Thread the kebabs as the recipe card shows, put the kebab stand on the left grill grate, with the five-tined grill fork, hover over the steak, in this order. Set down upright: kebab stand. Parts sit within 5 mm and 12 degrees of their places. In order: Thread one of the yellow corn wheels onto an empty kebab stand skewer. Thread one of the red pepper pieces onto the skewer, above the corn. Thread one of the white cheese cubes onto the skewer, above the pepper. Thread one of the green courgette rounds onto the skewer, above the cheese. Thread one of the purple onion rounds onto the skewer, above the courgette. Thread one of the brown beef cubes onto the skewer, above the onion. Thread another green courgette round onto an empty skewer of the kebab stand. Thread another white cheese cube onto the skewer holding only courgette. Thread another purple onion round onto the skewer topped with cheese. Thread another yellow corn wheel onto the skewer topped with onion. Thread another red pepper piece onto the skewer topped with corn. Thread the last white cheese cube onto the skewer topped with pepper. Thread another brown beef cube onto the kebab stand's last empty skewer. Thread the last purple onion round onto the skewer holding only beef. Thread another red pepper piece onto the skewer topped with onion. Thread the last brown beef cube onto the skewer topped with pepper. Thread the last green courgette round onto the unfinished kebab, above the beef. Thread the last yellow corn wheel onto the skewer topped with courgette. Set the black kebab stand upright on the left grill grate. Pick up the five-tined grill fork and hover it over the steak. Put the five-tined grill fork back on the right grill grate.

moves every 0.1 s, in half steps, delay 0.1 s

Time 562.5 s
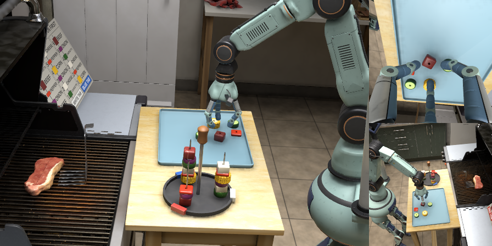C528 R544704634500600500407500536049t500468647i528516646m472516646e610591610

hold
hold
hold
R500510500500498500500
R501524501500496500500
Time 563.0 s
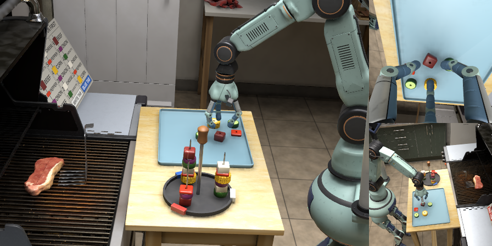C528 R544704634500600500407500537049t500468647i528516646m472516646e610591610

R501536501500496500500
R501542501500496500500
R500536500
R500526500
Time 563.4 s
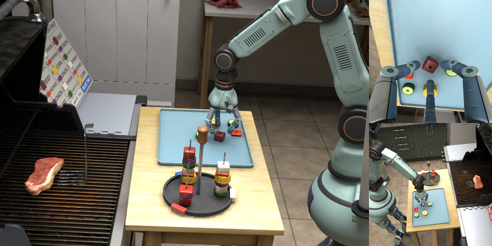C528 R544711635500600500406500534049t500468647i528516646m472516646e606593612

R500512500
hold
hold
Rt500505500i497498500m504498500
hold
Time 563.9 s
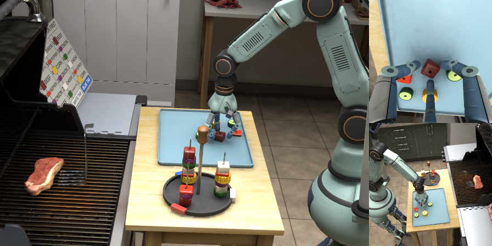C528 R544715635500600500406500534049t500468647i528516646m472516646e604594613

Rt500506500i497498500m504498500
Rt500505500i497498500m504498500
Rt500505500i497498500m504498500
Rt500505500i497498500m504498500
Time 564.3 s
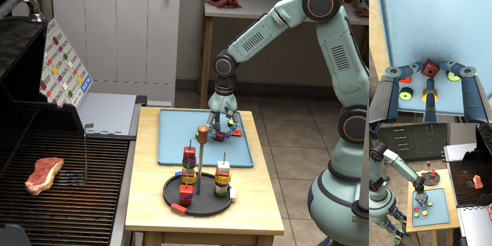C528 R544715635500600500406500534039t500474647i525514646m476514646e604594613

Rt500501500i499500500m501500500
Rt500504498i495497498m505497498
Rt500507496i491495496m509495496
Rt500508497i490494496m510494496
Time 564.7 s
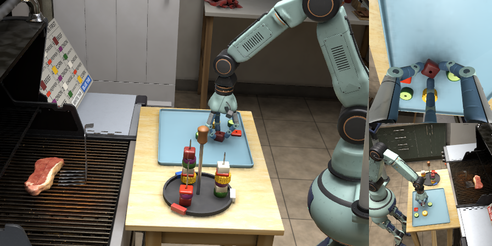C528 R544715635500600500406500534036t500476647i524514647m477513647e604594613

R500492500t500508497
R500476500
R499454496
R495428491
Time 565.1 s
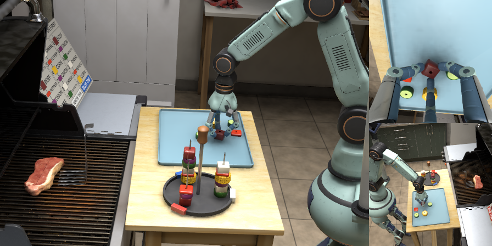C528 R544712635500600500406500534033t500478646i523513646m479513646e606593612

R485420473500498500500
R469426447500494500500
R458442427501492499500
R451452417500492497500
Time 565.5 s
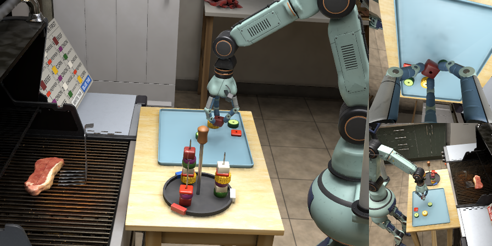C528 R541696628500600501405500532033t500478646i523513646m479513646e613590608

R450458412499492499500
R450460412500492500500
R449460411500492500500
R450460412499494499500
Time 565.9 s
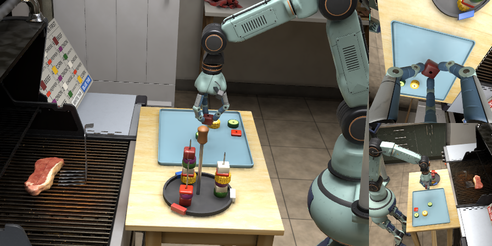C528 R530686609501600502403500526033t500478646i523513646m479513646e610590604

R450460412499492499500
R450460412500492500500
R449460411500492500500
R450460412500492500500
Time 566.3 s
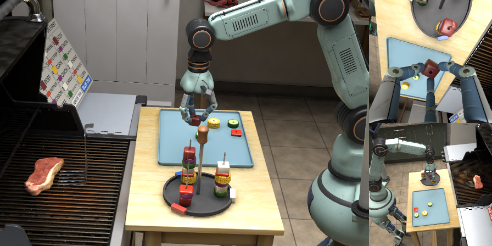C528 R519677589502600503402501520033t500478646i523513646m479512646e602593598

R453460410500492500500
R459460407499492499500
R473464404499492499500
R491468401500490500500
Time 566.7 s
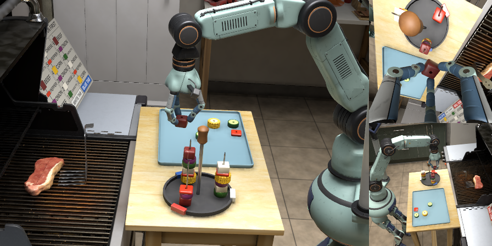C528 R509668569502600503401502514033t500478646i523513646m479512646e591600590

R515472403500490500500
R535480412500492500500
R540486429500494500500
R532492453499496499500
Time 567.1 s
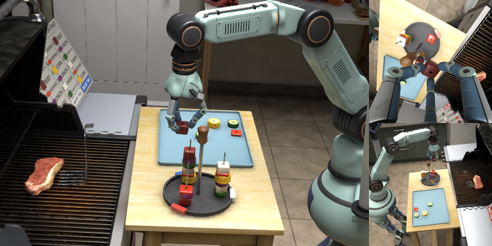C528 R512662548502600504400502507033t500478646i523513646m479512646e590602582

R518498475
R507500490
R501500499
hold
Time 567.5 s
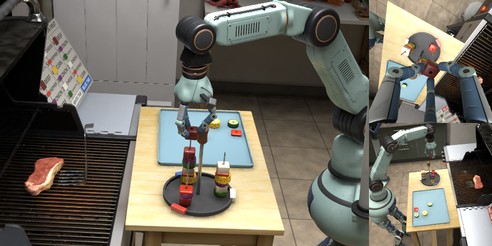C528 R517661541503600504400502506033t500478646i523513646m479512646e592601580

hold
hold
R499512501
R497528500
R496550498
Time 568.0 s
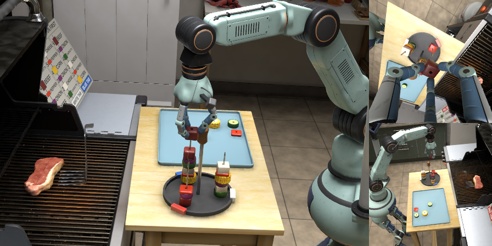C528 R517662542503600504400503506033t500478646i523513646m479512646e592601580

R497564500
R499560501
R499552501
R500542500
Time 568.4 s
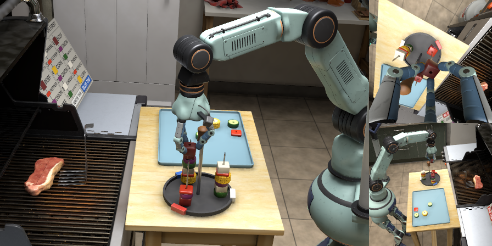C528 R516674541503600504400503506033t500478646i523513646m479512646e590602579

R500538500
R500548500
R500562500
R500568500
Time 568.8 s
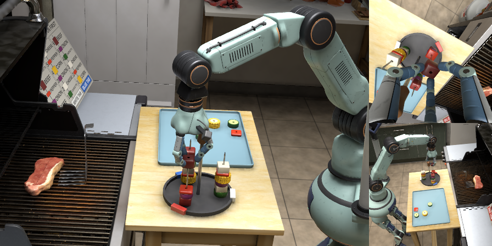C528 R516684541503600504400503506033t500478646i523513646m479512646e589603579

R500566500
R503552500
R503534500
R500516500
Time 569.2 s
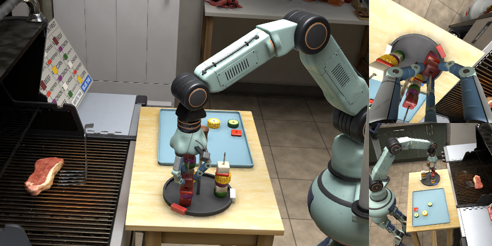C528 R516698541503600504400503506033t500478646i523513646m479512646e586606578

hold
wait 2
Rt500503499i495497498m505498498
Rt500501500i499500500m501500500
Rt500498500i502501500m498501500
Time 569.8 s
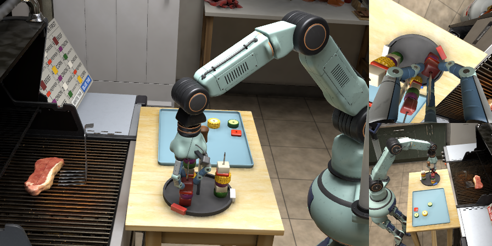C528 R516700541503600504400503506033t500477646i523513646m479513646e586606578

Rt500496500i504502500m496502500
Rt500492500i505503500m495503500
Ri505503500m495503500
Ri501501500m497501500
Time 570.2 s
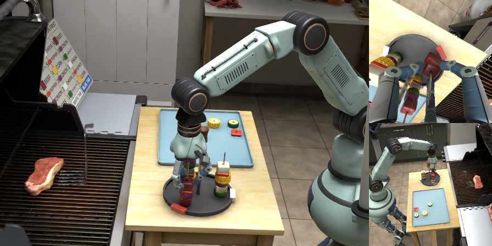C528 R516700541503600504400503506041t500473646i526515646m475515646e586606578

hold
hold
hold
R500484500t500499500
R500464500
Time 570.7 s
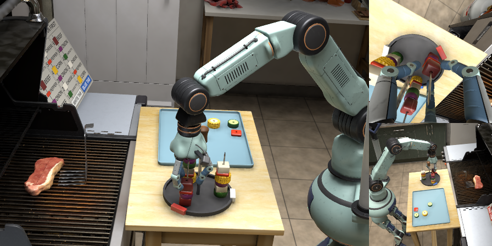C528 R516700541503600504400503506047t500469647i528516646m472516646e586606578

R500440500
R500416500
R501402501
R503396506
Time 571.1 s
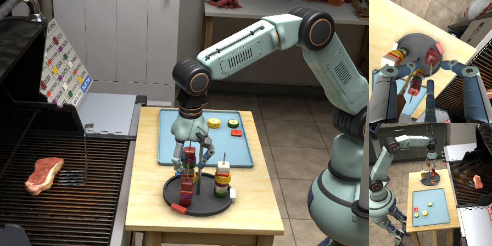C528 R516684541503600503400502506048t500468647i528516646m472516646e589604579

R505396517500500500500
R509398527
R514418544
R517442561500502500500m500501500
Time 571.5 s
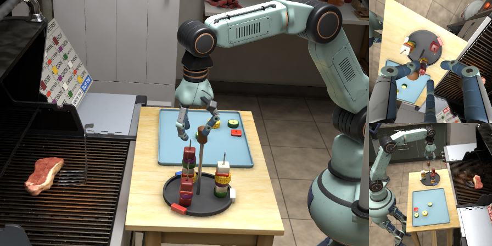C528 R518662546502600503400502506048t500468647i528516646m472516646e594600582

R518480580
R516514592500502500500
R514536597
R513548592
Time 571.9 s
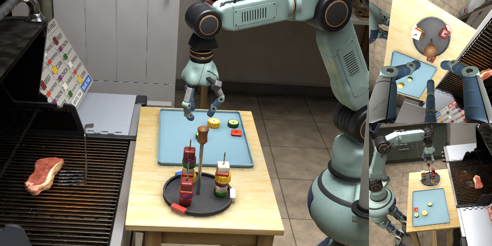C528 R521660565502600502400502507048t500468647i528516646m473516646e601594590

R512554591499502501500
R512556591
R512556591
R510556589
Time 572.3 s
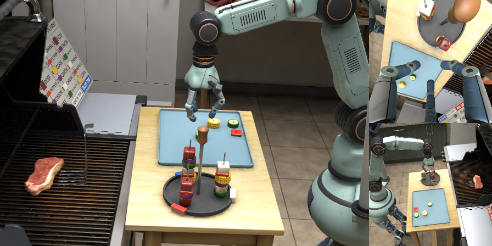C528 R524672585501600501400501508048t500468647i528516646m473516646e606591597

R512556591501502501500
R512556591
R512556591
R510556589500502500500
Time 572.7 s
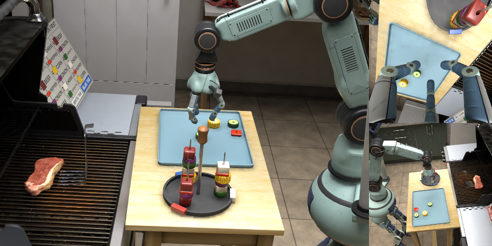C528 R526685605501600501400501509048t500468647i528516646m473516646e607591602

R510558592
R512556591
R512552585501502501500
R512548577
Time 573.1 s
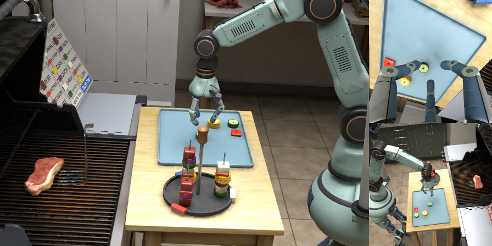C528 R528697625501600500400501510048t500468647i528516646m473516646e603594608

R507536557501500501500
R503522535
R502510517
R501502504500500500500
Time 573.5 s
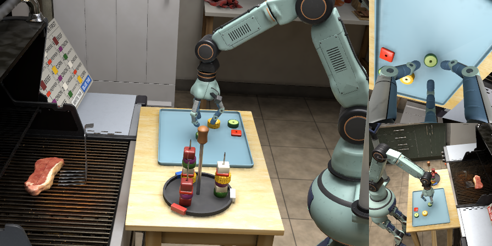C528 R529704636500600500400500510048t500468647i528516646m473516646e600596613

hold
hold
hold
R500512497
R500528497
